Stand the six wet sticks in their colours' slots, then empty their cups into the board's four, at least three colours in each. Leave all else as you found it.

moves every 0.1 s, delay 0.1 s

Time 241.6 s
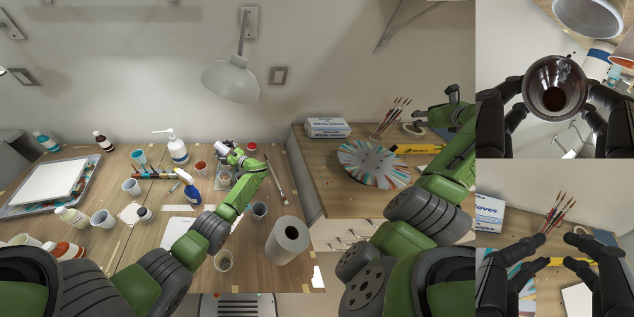C548 R669581376536550579588453490022t518481646i518519646m482519646r482481646e593581281 L473647396438536570442540429046t518531646i518469647m482472646r482528647e472620285 E500548

L487513506483500470500
L488508506483500470500
L489501505483500470500
L490493505483500471500
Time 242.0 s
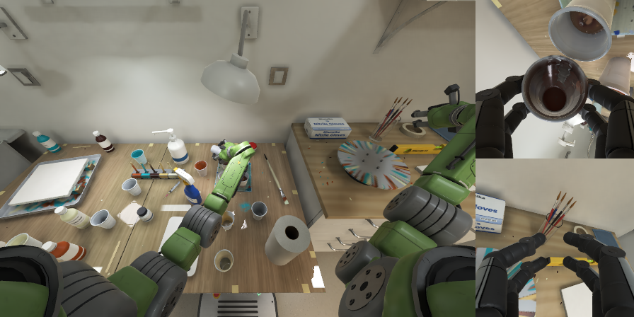C548 R669581376536550579588453490022t518481646i518519646m482519646r482481646e593581281 L469652398459570558459542419046t518531646i518469647m482472646r482528647e465614291 E500548

L491488504484501472500
L491486503485500473500
L487485500488498474500
L481483498492495475500
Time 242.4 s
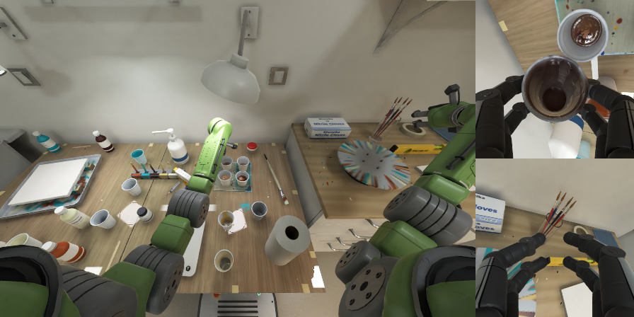C548 R669581376536550579588453490022t518481646i518519646m482519646r482481646e593581281 L466648400492591540475537411046t518531646i518469647m482472646r482528647e455604300 E500548

L467480493498490476500
L455477489504484477500
L448477486507481478500
L447478486507479479500
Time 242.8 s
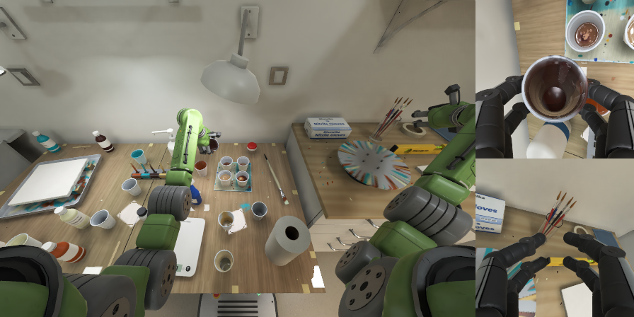C548 R670581376536550579588453490022t518481646i518519646m482519646r482481646e593581281 L452639397517589542505542409046t518531646i518469647m482472646r482528647e442605294 E500548

Re500499502 L450482488506479481500e475512481
L456487490505481483500
L465493492503485487500
L472495493502488490500
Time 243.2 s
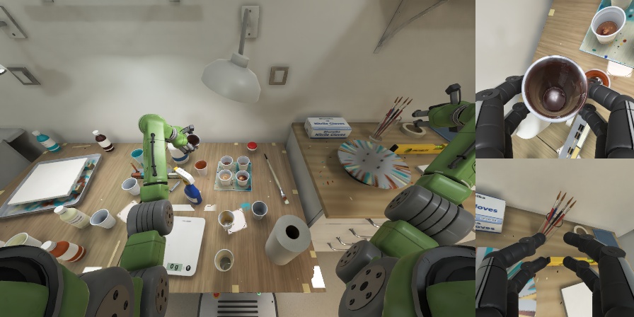C548 R670580376536550579588453490022t518481646i518519646m482519646r482481646e594580281 L432630393526579556542543420046t518531646i518469647m482472646r482528647e433608287 E500548

L469496492503486490500
L461495490503481488500
L450495487503476486500
L442497486503472485500
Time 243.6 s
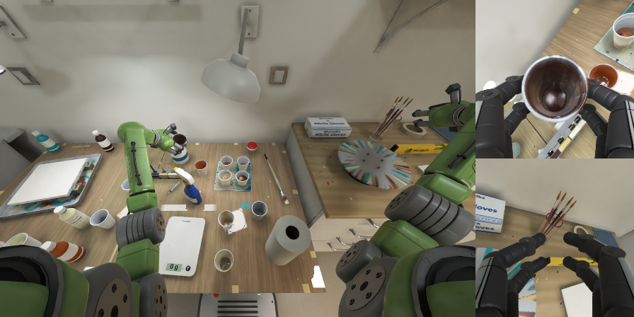C548 R670580376536550579588453490022t518481646i518519646m482519646r482481646e593580281 L414628389522571566571535439046t518531646i518469647m482472646r482528647e428611280 E500548

L439498485503470485500
L441500486503470486500
L448500488502472489500
L456500490501476492500
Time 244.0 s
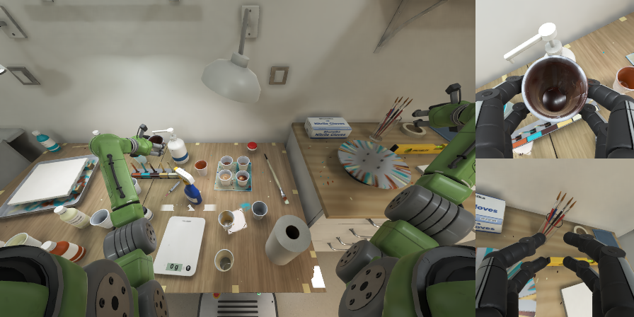C548 R670580377536550579588453490022t518481646i518519646m482519646r482481646e594580282 L392628384508566575594520472046t518531646i518469647m482472646r482528647e424613274 E500548

L466501492500482495500
L473502493500485496500
L469502492500483496500
L462503491500479495500
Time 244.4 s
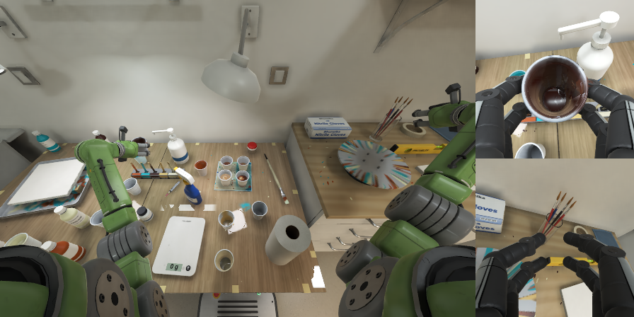C548 R670580377536550579588453490022t518481646i518519646m482519646r482481646e594580281 L375628380491566575599511503046t518531646i518469647m482472646r482528647e422612273 E500548

L457506490500477494500
L455508490500476495500
L458508491499477496500
L463510492499479497500
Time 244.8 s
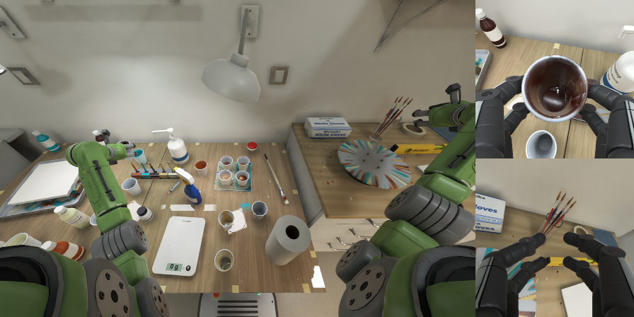C548 R670580377536550579588453490022t518481646i518519646m482519646r482481646e594580282 L356632377472568568593503536046t518531646i518469647m482472646r482528647e418611275 E500548

L460517491499478498500
L454523490499475498500
L453531490500474498500
L454537491500475499500
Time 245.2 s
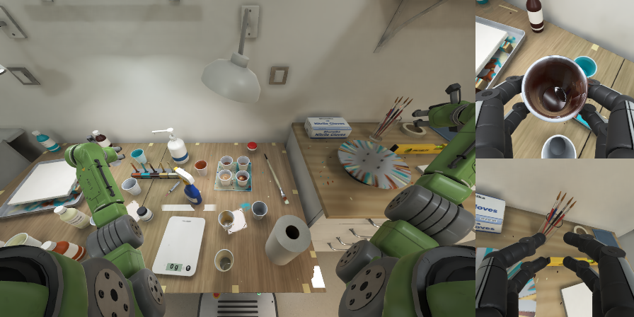C548 R670580377536550579588453490022t518481646i518519646m482519646r482481646e594580282 L339639373455570556578500562046t518531646i518469647m482472646r482528647e413610279 E500548

L457541491499476499500
L462541492500479500500
L474543494500485500500
L486543496500492500500
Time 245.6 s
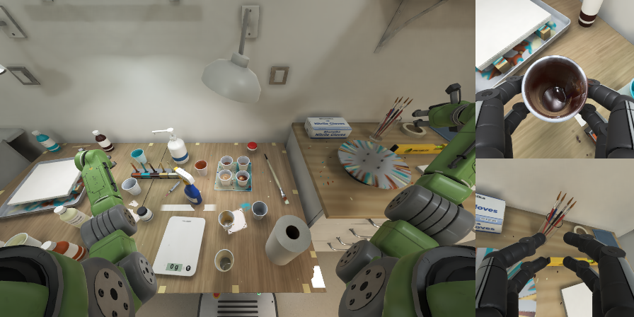C548 R670580376536550579588453490022t518481646i518519646m482519646r482481646e594580281 L321660369440571537552499585046t518531646i518469647m482472646r482528647e407609286 E500548

L495534498500497501500
L500525499
L502517500
L502513499
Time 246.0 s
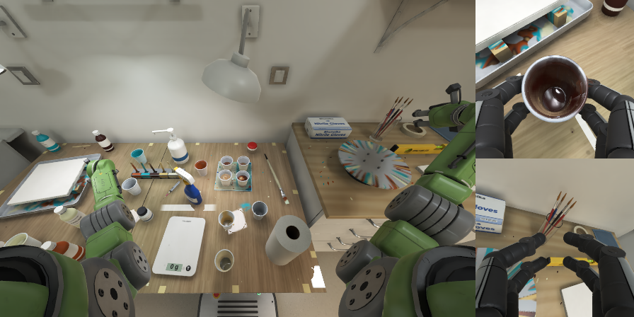C548 R670580376536550579588453490022t518481646i518519646m482519646r482481646e594580281 L319672369439571535550500587046t518531646i518469647m482472646r482528647e405610288 E500548

L501507499
hold
hold
hold
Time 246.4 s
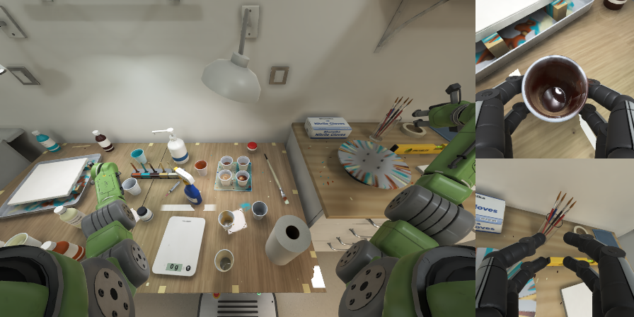C548 R670580376536550579588453490022t518481646i518519646m482519646r482481646e594580281 L319674369439571536550500587046t518531646i518469647m482472646r482528647e405611288 E500548

hold
hold
Li500508499
Lt500498500i500504500m500502500r500498500
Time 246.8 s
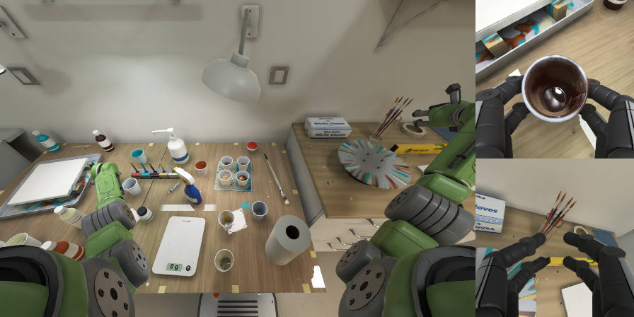C548 R670580377536550579588453490022t518481646i518519646m482519646r482481646e594580281 L319674369439571536550500587046t518531646i518469647m482472646r482528647e405611288 E500548

Lt500501500i500499500m500499500r500501500
hold
Lt500502500i500498500m500498500r500502500
Lt500502500i500498500m500498500r500502500
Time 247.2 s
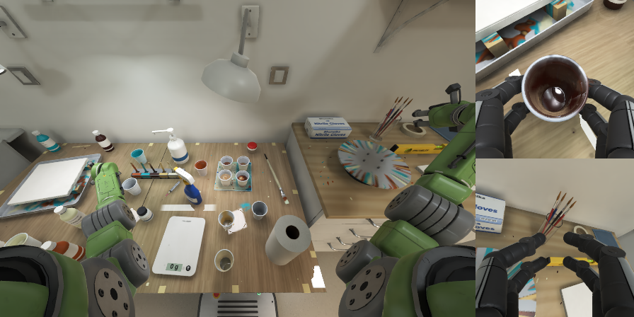C548 R670580376536550579588453490022t518481646i518519646m482519646r482481646e594580281 L319674369439571535550500587049t518532647i518468647m482470646r482530647e405611288 E500548

Lt500504500i500496500m500496500r500504500
Lt500509500i500491500m500489500r500511500
Lt500514500i500486500m500484500r500516500
Lt500514500i500486500m500484500r500516500
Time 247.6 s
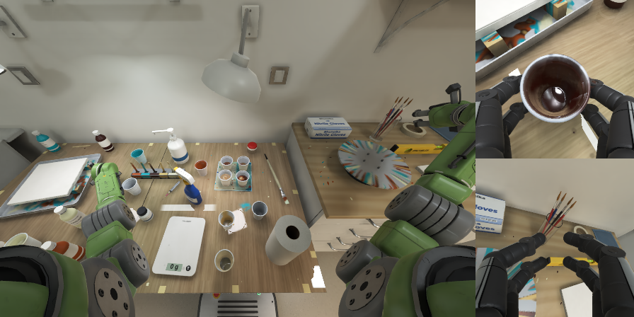C548 R670580376536550579588453490022t518481646i518519646m482519646r482481646e594580281 L319674369439571536550500587066t518541647i518460647m482461647r482539647e405611288 E500548

Lt500509500
hold
hold
hold
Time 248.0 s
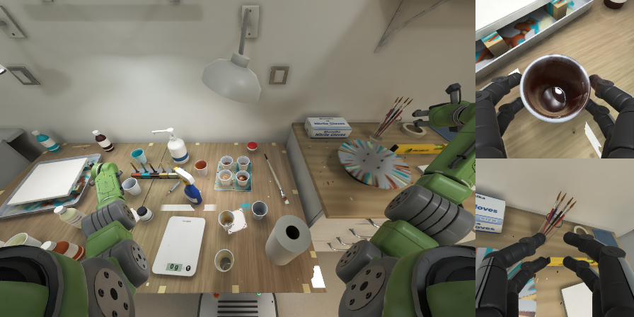C548 R670580376536550579588453490022t518481646i518519646m482519646r482481646e594580281 L319674369439571536550500587083t518550647i518451647m482451647r482549647e405611288 E500548

Lr500501500
hold
hold
L501499499
